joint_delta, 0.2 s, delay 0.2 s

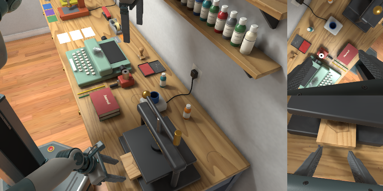R joints 70 28 -114 101 -152 39 -119, 603 -20 48, 40 40 -82, 71 -71 0, 70. L joints -35 127 34 112 -64 73 -140, 524 382 442, 0 0 -100, 0 -100 0, 128. Torso joints 885. Camera 837 -371 943, -23 64 -74, 94 34 0

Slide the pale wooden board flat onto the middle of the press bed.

R512460498448538483485500 L500500500499500500500500
